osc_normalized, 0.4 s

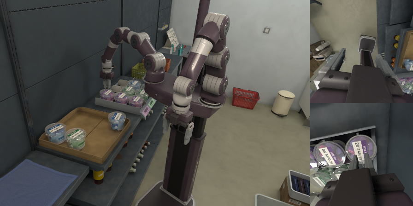R 9 -658 138, 0 0 -100, 35 -94 0, 22. L 398 197 342, 0 0 -100, 0 -100 0, 94. Base. Camera 1075 550 905, -72 -50 -49, -61 79 9

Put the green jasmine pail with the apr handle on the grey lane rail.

[0.007, 0.003, 0.048, 0.000, 0.000, 0.000, 0.54, 0.000, 0.000, 0.000, 0.000, 0.000, 0.000, -1.00, 0.000, 0.000, 0.000]
